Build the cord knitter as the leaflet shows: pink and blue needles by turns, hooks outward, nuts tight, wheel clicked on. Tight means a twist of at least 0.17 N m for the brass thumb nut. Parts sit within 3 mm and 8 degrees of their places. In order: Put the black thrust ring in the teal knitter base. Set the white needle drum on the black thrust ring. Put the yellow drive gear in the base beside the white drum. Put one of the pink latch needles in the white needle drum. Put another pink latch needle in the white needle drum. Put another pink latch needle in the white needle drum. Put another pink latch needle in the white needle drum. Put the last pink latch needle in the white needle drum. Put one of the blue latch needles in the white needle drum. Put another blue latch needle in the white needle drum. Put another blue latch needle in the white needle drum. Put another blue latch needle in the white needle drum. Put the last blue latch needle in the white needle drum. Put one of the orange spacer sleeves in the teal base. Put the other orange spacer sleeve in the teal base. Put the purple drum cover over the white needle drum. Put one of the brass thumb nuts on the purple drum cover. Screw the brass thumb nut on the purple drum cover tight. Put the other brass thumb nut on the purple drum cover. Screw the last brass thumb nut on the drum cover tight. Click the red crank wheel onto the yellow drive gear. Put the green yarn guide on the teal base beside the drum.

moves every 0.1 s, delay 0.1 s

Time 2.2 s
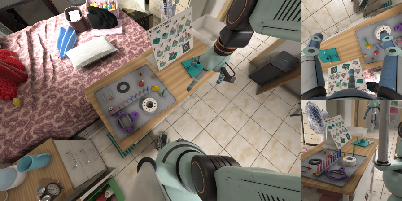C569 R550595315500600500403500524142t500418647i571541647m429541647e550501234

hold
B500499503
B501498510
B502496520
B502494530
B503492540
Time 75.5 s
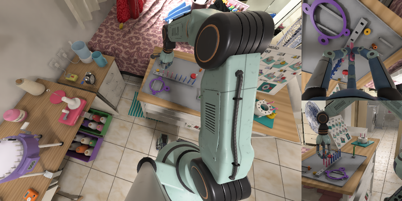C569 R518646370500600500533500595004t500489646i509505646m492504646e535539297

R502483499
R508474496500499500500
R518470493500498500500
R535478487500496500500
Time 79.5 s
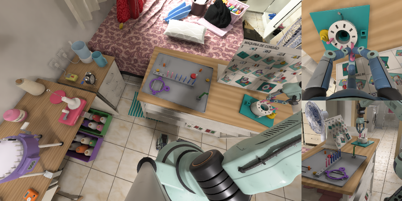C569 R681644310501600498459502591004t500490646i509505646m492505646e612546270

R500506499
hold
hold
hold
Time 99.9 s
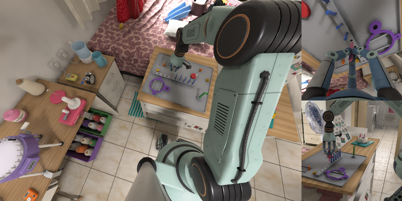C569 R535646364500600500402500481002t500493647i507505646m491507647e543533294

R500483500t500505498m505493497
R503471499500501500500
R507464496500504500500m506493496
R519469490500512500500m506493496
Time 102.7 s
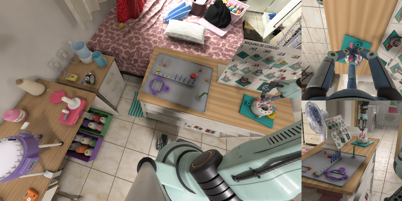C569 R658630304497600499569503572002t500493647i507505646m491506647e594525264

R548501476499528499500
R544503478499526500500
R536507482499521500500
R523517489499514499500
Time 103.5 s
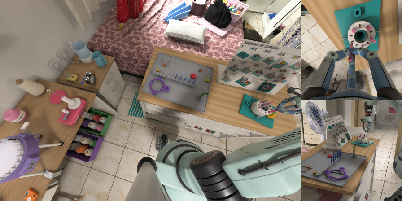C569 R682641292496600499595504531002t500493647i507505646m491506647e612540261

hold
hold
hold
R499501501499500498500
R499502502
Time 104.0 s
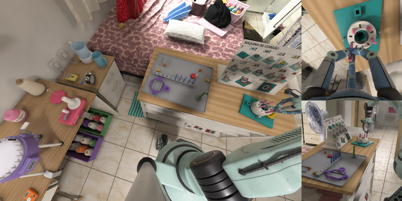C569 R682642292497600499595504531002t500493647i507505646m491506647e613541262

R499504502499500499500
R501507501
R501507500
R500506500
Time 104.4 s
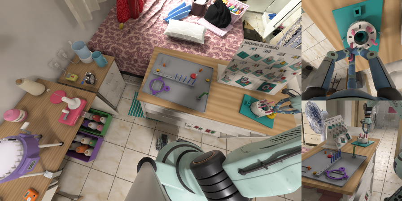C569 R682644293499600498595502531002t500493647i507505646m491506647e613541263

hold
hold
R500500500
hold
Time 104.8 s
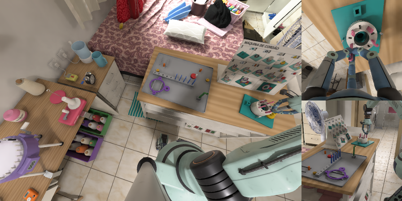C569 R682646293499600498595502531002t500493647i507505646m491506647e613542263

R500501500
R500506500
R500511500
R500517500
R500520500
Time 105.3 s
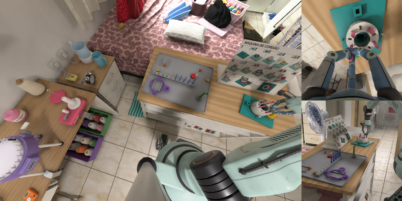C569 R682649293499600498595502531002t500493647i507505646m491506647e614543263

R500517499
R501511499t499505498i500499500m505494497
R500506500t500502499m502498499
Rt500499500i501501500m499501500
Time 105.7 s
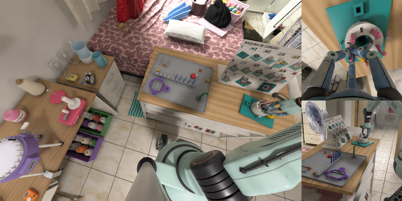C569 R682655293499600498595502531003t500493647i508505646m491506647e616546264

Rt500497500i503502500m497501500
Rt500495500i505503500m495502500
Rt500491499m494502499
Rt500494499m497501499
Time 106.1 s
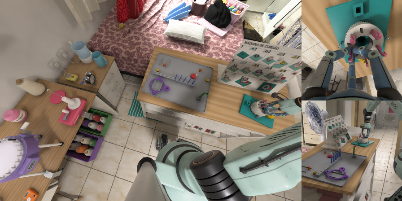C569 R682656293499600498595502531011t500488647i511507646m487508647e616547264

Rt500497499m500499499
Rm501499500
Rt500501500
hold
Ri501500500
hold
R500499500
R500492500
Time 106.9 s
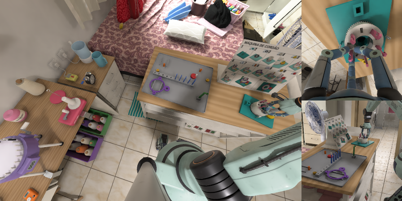C569 R682655293499600498595502531015t500485646i513508646m486508647e616547264

R500484500
R500475499
R498470500
R489472505500498500500
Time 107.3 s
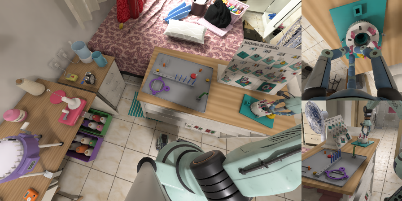C569 R682647293499600498595502531015t500485646i513508646m486508647e614543263

R478479512500496500500
R463489519500493500500
R452497525500490500500t500497500i502501500m498501500
R445501527500489500500
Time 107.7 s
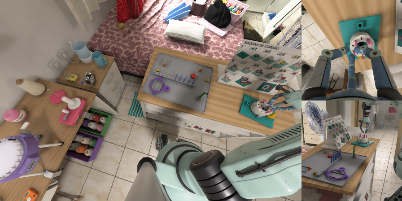C569 R670640299500600498592501538016t500485646i514508646m486508647e606535264

R442501529500489501500
R442501529501489501500
R442501529501489501500
R442501529500489501500
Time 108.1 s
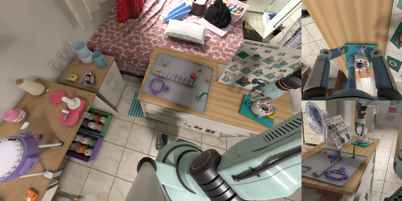C569 R645640311500600498585501553020t500482646i515509646m484509647e592526268

R442501529500489501500
R443501529501489501500
R443501529501490501500
R442500529500489501500
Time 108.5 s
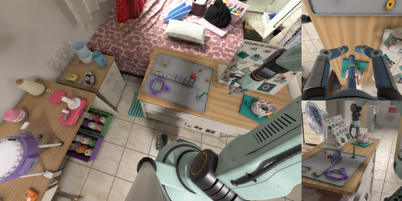C569 R620641323500600499575501566020t500482646i515509646m484509647e580522272

R442501529500489501500
R442501529501489501500
R442501530501489500500
R442501529501489500500
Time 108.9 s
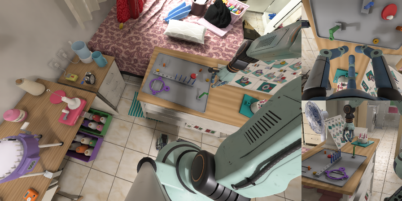C569 R594641335500600499563501578020t500482646i515509646m484509647e569521276

R442501529501489501500
R443501529500489501500
R443501530500489501500
R443501529501489501500
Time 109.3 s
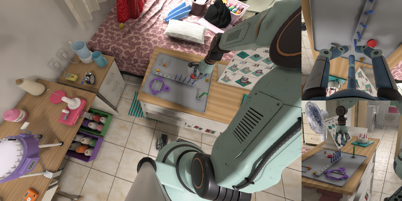C569 R569642348501600499549500587020t500482646i515509646m484509647e559523282

R444502528501489501500
R453505524501491501500
R462509519500493500500
R479513511500496500500
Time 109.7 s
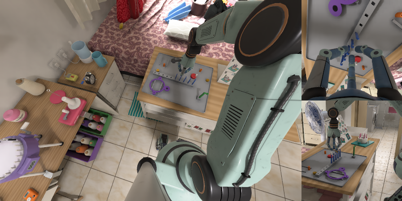C569 R547643359501600500536500593020t500482646i515509646m484509647e549528288

R491514505501498501500
R498510501
hold
hold
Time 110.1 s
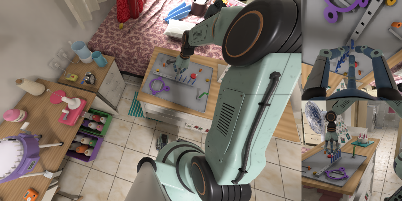C569 R542648361500600500533500594020t500482646i515509646m484509647e546532292

hold
R500505501
R499511502
R499518501
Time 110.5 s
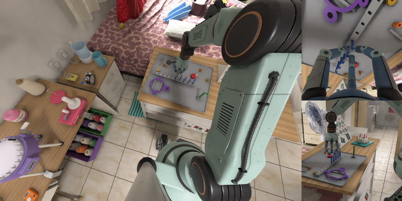C569 R542649361500600500533500594020t500482646i515509646m484509647e546532293

R500523500
R500521500
R500514500
R500507500
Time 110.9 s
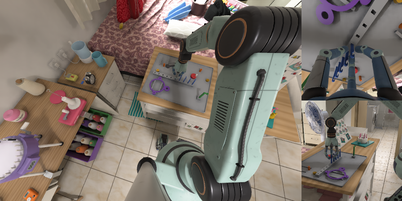C569 R542658361500600500533500594020t500482646i515509646m484509647e546537296

hold
hold
Rt500505500i497498500m505497500
hold
Rt500505500i496498500m505497500
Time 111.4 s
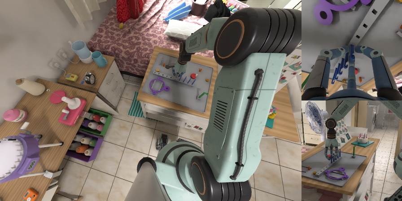C569 R542659361500600500533500594016t500484647i514508646m486508647e546538297

Rt500505500i496498500m505497500
Rt500505500i496498500m505497500
Rt500505500i496498500m505497499
R500499500t500501500i500499500m502499499
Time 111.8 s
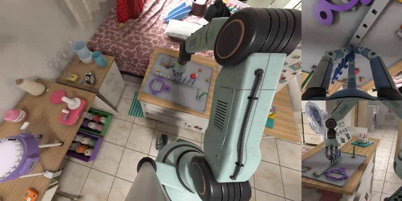C569 R542659361500600500533500594006t500490647i511506647m491505647e546537297

R500494500t500503498i495497497m505497496
R500488500t500504497i494496496m507496496
R500480500i494497497m506497497
R500475500
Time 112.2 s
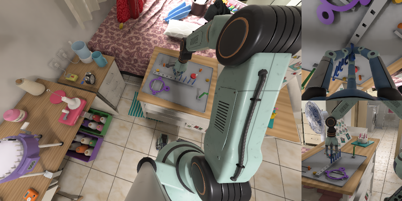C569 R542655361500600500533500594003t500491646i510505646m492504646e546536296

R500477500
R500484500
R500492500t500503499
hold
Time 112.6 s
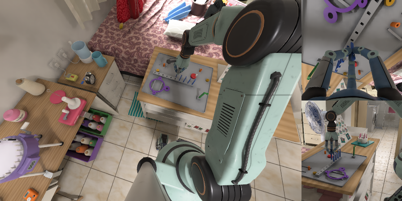C569 R542647361500600501533499594003t500491646i510505646m492504647e546531292

hold
R500492500
R500483500
R503471499500501500500
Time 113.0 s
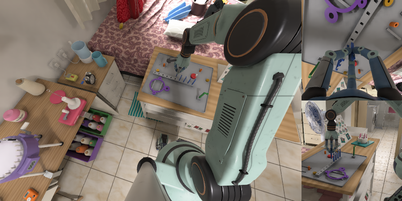C569 R542644361500600500533500594003t500491646i510505646m492504647e546531291

R508464496499504500500
R521469490500510500500
R534481484500516500500
R544492479499521500500
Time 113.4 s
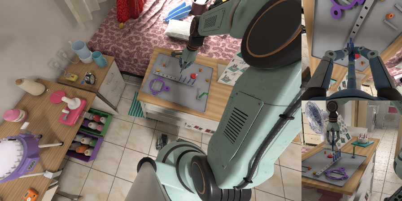C569 R549631358500600501543499590003t500491646i510505646m492504647e549524285

R549498476499523500500
R552500475499524499500
R553500475500525499500
R552500475500525499500
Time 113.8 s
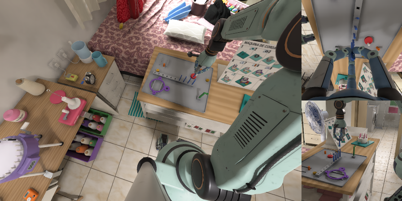C569 R570630348500600500571500570003t500491646i510505646m492504647e556519278

R552500475499525499500
R552500475499525499500
R552500475500525499500t500503498i494499497
R552500475500524499500
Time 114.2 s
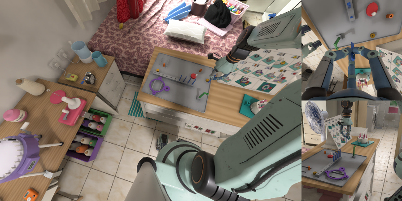C569 R593630338500600500592500539003t500491646i510505646m492504647e564517273

R552500475499524499500
R552500475499525499500
R552500475500525499500
R553500475500525499500
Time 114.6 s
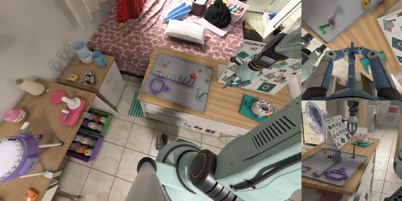C569 R616630327500600499600500502003t500491646i509506646m492504647e573518270

R552501476500524499500
R552500476500524498500
R551500475499524498500
R552500474499525499500
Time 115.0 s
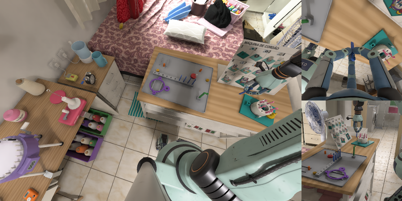C569 R639630316501600499594499466003t500491646i509506646m492504647e583520267

R552501475500525499500
R553500475500525499500
R552500475500524499500
R552500475500524498500t500502499i494497497m506499497
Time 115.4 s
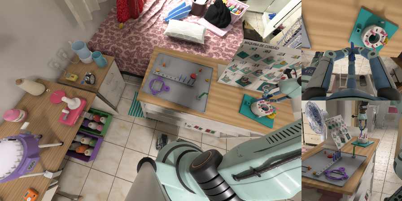C569 R662630305501600499575499434003t500491646i509506646m492504647e595526265

R551501476500524498500
R546503478500522499500
R538507482500518499500
R525517489500512499500
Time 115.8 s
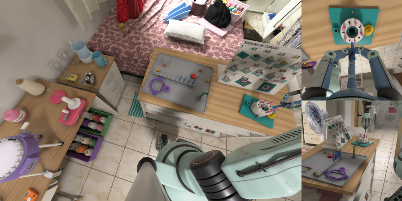C569 R683631296501600499548498413003t500491646i509506646m492504647e607535262

R512526495500506499500
R504526498
R500520499
R499510500
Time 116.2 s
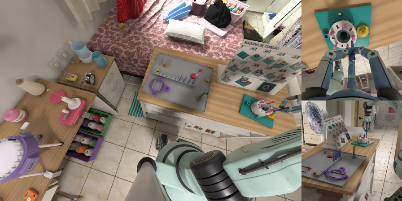C569 R688641293502600498541498409003t500491646i509506646m492504647e614543262

hold
hold
hold
R501501500498499501500
R501501500497499502500
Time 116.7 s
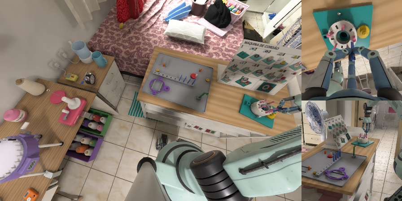C569 R688642293502600498541498409003t500491646i509506646m492504647e614543262

R500501500498499502500
hold
hold
hold
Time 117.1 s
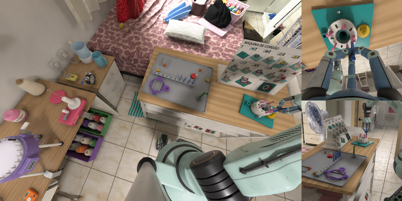C569 R688643293500600496542496409003t500491646i509506646m492504647e615545263

R500502499
R500505499501500499500
R499507499
R499507499
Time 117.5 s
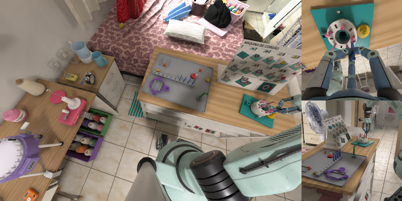C569 R688644293501600496542496409003t500491646i509506646m492504647e615545263

R500505500
hold
hold
hold
R500506500
